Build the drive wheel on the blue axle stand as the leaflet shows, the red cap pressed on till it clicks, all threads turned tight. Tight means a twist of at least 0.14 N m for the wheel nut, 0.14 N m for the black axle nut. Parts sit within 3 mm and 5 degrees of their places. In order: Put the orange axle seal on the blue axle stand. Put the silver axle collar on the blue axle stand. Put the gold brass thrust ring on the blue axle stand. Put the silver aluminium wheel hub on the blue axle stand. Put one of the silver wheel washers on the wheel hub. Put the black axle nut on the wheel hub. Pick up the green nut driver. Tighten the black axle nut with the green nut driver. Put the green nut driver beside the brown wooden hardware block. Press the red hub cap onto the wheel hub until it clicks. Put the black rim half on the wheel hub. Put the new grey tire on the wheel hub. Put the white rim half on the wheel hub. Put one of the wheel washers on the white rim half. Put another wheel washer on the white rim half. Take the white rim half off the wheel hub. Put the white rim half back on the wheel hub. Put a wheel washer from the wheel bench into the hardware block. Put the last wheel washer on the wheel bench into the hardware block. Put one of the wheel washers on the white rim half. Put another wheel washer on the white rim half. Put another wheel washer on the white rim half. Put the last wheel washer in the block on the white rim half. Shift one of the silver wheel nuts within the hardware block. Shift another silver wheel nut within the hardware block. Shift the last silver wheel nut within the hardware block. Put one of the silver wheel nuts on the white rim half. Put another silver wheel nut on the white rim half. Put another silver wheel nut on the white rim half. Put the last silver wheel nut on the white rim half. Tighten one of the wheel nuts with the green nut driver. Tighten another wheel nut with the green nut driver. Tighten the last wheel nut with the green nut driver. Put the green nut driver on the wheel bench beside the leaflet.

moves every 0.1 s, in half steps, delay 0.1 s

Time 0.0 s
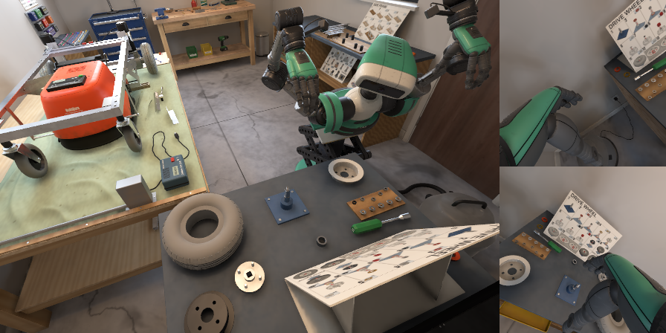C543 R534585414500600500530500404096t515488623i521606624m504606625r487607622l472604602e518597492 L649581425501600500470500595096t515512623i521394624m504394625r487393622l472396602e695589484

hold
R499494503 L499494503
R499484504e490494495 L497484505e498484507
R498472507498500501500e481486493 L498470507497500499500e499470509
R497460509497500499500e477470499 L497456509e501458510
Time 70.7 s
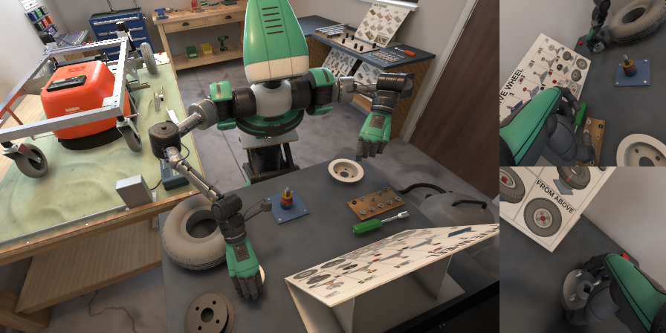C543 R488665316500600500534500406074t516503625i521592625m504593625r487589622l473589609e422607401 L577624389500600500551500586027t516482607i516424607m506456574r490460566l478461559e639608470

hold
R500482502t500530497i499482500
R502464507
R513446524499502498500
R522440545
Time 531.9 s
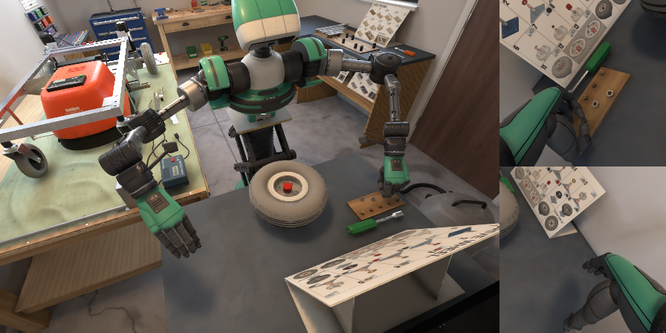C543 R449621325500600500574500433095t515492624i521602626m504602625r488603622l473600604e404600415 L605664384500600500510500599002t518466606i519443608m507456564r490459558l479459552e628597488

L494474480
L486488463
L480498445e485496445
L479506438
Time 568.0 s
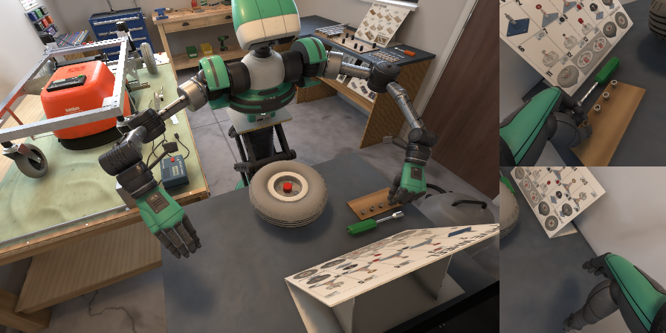C543 R449621325500600500574500433095t515492624i521602626m504602625r488603622l473600604e404600415 L608662374478598500521504598002t515466625i516442626m507456569r490459561l478460556e625602479

L496470500
L487454501
L461444500502502501500e504472502
L434444501500506500500e503470499
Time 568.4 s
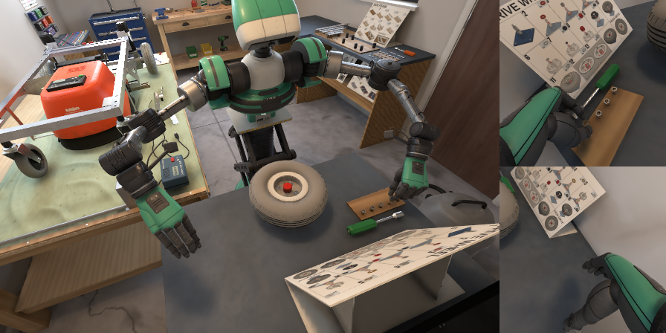C543 R449621325500600500574500433095t515492624i521602626m504602625r488603622l473600604e404600415 L606655374478598500521505598002t515466625i516442626m507456569r490459561l478460556e625600480

L416446502500508500500
L407450503500506500500
L403452503500506500500
L403452503500508500500
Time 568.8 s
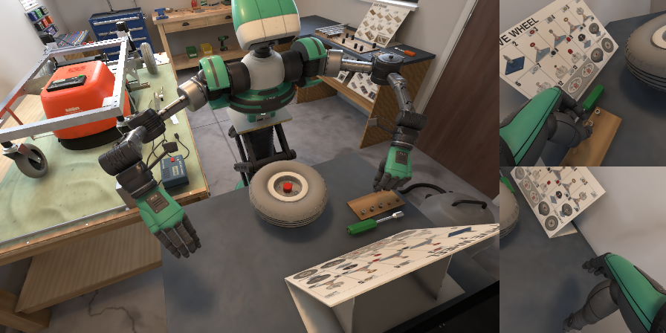C543 R449621325500600500574500433095t515492624i521602626m504602625r488603622l473600604e404600415 L588645375479598501525504597002t515466625i516442626m507456569r490459561l478460556e625595479

L402452500502508501500e490476474
L401456502502506501500e487474470
L398464503500506500500e486476468
L396470502499508502500e483482464
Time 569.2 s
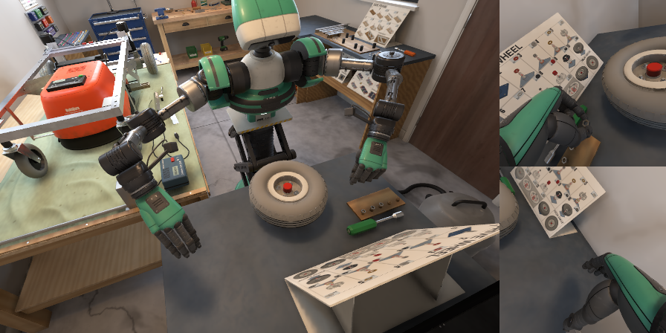C543 R449621325500600500574500433095t515492624i521602626m504602625r488603622l473600604e404600415 L568635376479598503530504595002t515466625i516442626m507456569r490459561l478460556e623590475

L394478501499508502500e477484457
L394480501499506502500
L394490503500506500500
L392496502500506500500
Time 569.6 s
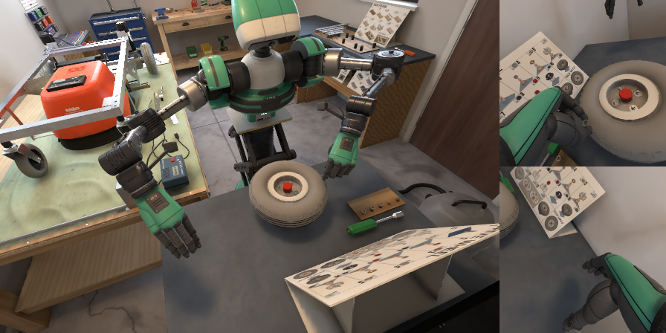C543 R449621325500600500574500433095t515492624i521602626m504602625r488603622l473600604e404600415 L546631378479598503534504594002t515466625i516442626m507456569r490459561l478460556e618586467

L392496502500508500500e459488445
L394500501500508500500e457486448
L401506502500506500500e453492449
L411512502499504502500e458498457
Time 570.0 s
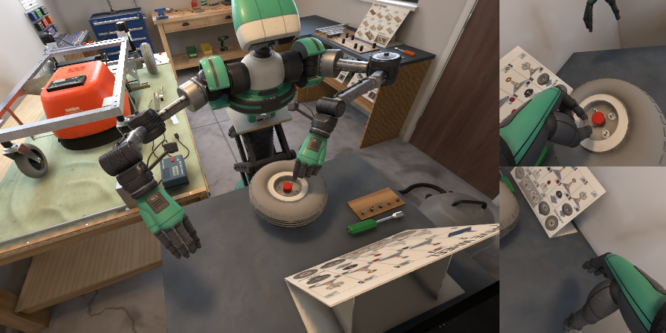C543 R449621325500600500574500433095t515492624i521602626m504602625r488603622l473600604e404600415 L524631379479598505539504592002t515466625i516442626m507456569r490459561l478460556e610584456

L439528504
L469540501499502502500
L489542500
L498534499500500500500
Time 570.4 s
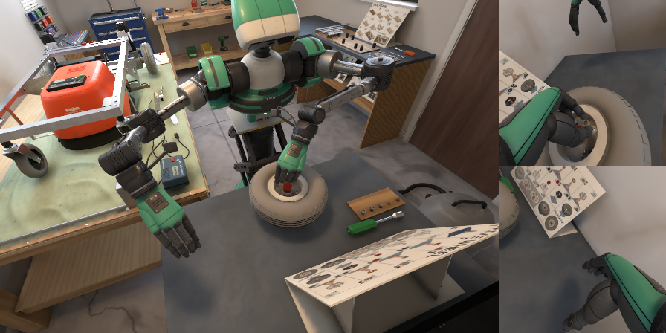C543 R449621325500600500574500433095t515492624i521602626m504602625r488603622l473600604e404600415 L513637380479598505541504591002t515466625i516442626m507456569r490459561l478460556e603585449

L500520500
hold
hold
hold
L502502501
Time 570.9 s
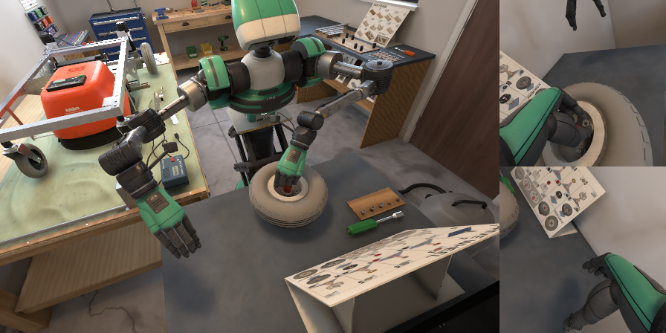C543 R449621325500600500574500433095t515492624i521602626m504602625r488603622l473600604e404600415 L513641380479598505541504591002t515466625i516442626m507456569r490459561l478460556e602588449

L502506501
L501506503
L499504502
L500504500
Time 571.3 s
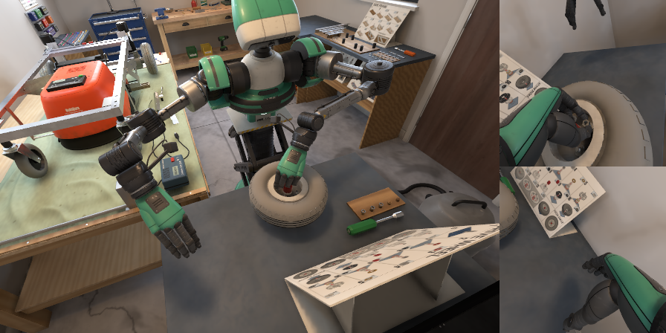C543 R449621325500600500574500433095t515492624i521602626m504602625r488603622l473600604e404600415 L513642380479598505541504591002t515466625i516442626m507456569r490459561l478460556e602588449

L500504500
hold
L500502500
L500504500
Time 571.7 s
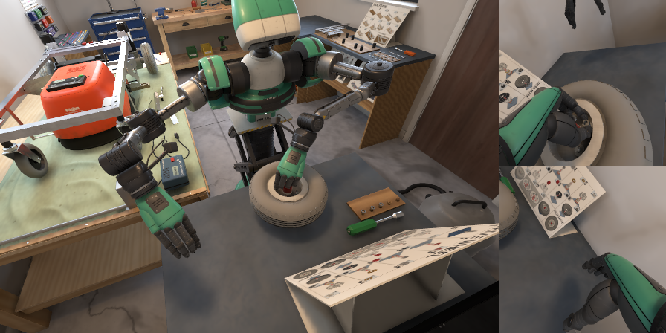C543 R449621325500600500574500433095t515492624i521602626m504602625r488603622l473600604e404600415 L513643380479598505541504591002t515466625i516442626m507456569r490459561l478460556e602588449

L500504500
L499504502
hold
L500502500
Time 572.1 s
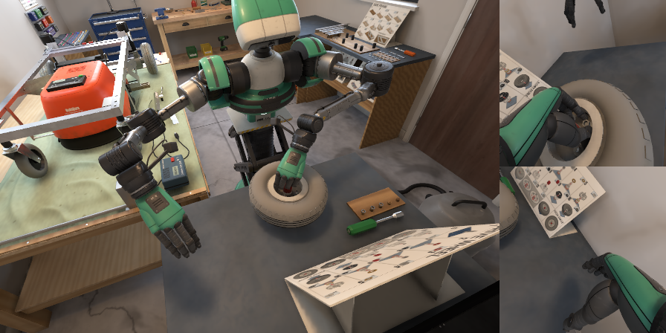C543 R449621325500600500574500433095t515492624i521602626m504602625r488603622l473600604e404600415 L513644380479598505541504591002t515466625i516442626m507456569r490459561l478460556e602589449

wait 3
Lt500498499i500502499
Lt501500500i500501500
Lt500501500i500499500
Lt500501500i500498500
Lt500502500i500497500
Lt500503500i500497500
Lt500503500i499496500
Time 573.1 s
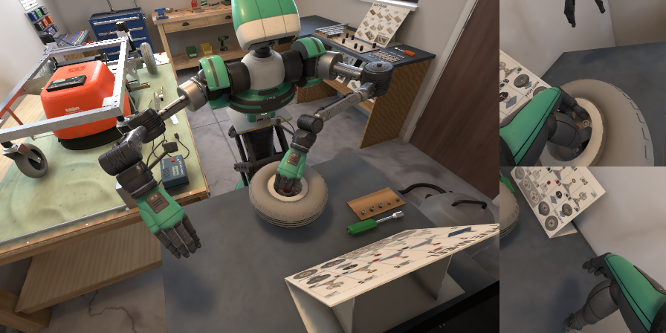C543 R449621325500600500574500433095t515492624i521602626m504602625r488603622l473600604e404600415 L513644380479598505541504591006t515469625i516439626m507456569r490459561l478460556e602589449

Lt500501500m500500502r500500502l500500502
Lr500501503
Lt500499500m500500502r500501503
Lm500500502r500500502l500500501
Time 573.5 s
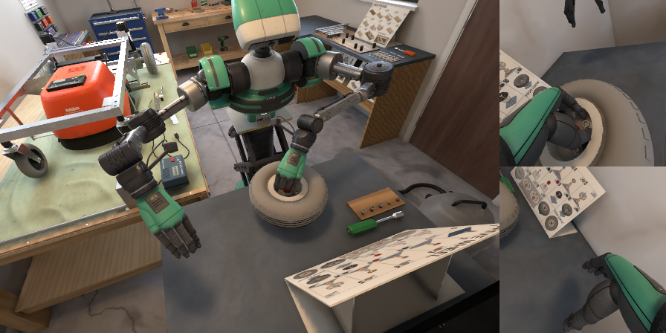C543 R449621325500600500574500433095t515492624i521602626m504602625r488603622l473600604e404600415 L513644380479598505541504591009t515471625i515436626m507456570r490460564l478460557e602589449

Lm499500502r500500502
L499492502m499500502l501500501
L499478502m500500502
L502464501l500501501
L502456501l500501501e501474503
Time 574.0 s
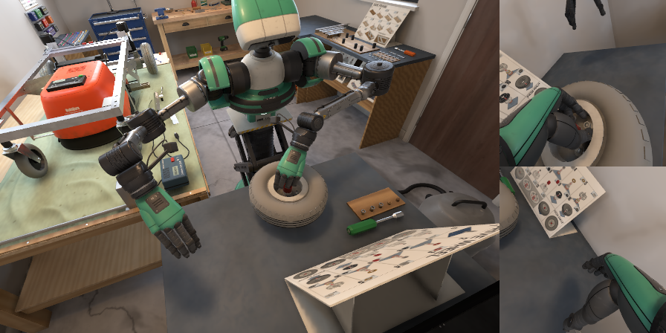C543 R449621325500600500574500433095t515492624i521602626m504602625r488603622l473600604e404600415 L513641380479598505541504591009t515470625i515436626m506456573r490460566l479460559e602588449

L500462500m500500501
L499480502
hold
hold
